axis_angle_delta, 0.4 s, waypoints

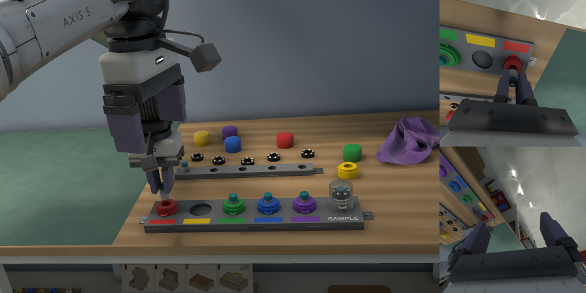R 446 50 292, 0 0 -100, 0 -100 0, 94. L 302 251 79, 0 0 -100, -96 -27 0, 16. Base. Camera 772 -411 500, -41 82 -41, 91 40 -11

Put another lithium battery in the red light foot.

right position: 0.0 0.0 0.0
left position: 0.0 0.0 -0.3; rotation: -0.97 -0.22 -0.03 0.1; gripper: 1.3
base: 0.0 0.0 0.0
